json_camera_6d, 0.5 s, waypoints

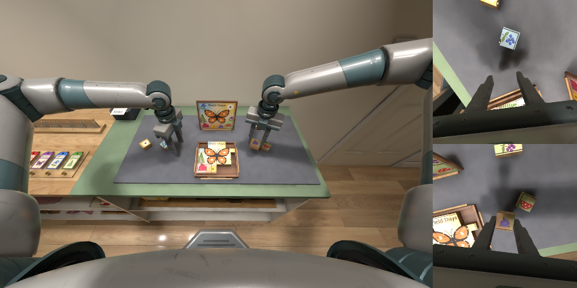R 179 -11 653, 0 60 80, 93 30 -23, 42. L -177 7 653, 0 61 79, 29 -76 58, 56. Base. Head 0 52. Camera 607, 0 -61 -79
{"right": {"position": [0.179, -0.011, 0.653], "rotation": [0.374, -0.739, 0.561, 0.927, 0.298, -0.227], "gripper": 0.042}, "left": {"position": [-0.177, 0.007, 0.653], "rotation": [-0.957, -0.227, 0.178, 0.288, -0.760, 0.582], "gripper": 0.056}, "base": [0.000, 0.000, 0.000], "head": [-0.003, 0.908]}

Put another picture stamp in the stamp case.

{"right": {"position": [0.059, 0.059, 0.605], "rotation": [0.089, -0.789, 0.608, 0.996, 0.073, -0.052], "gripper": 0.032}, "left": {"position": [-0.322, -0.015, 0.689], "rotation": [-0.838, 0.428, -0.337, -0.545, -0.664, 0.512], "gripper": 0.056}, "base": [0.000, 0.000, 0.000], "head": [-0.003, 0.908]}
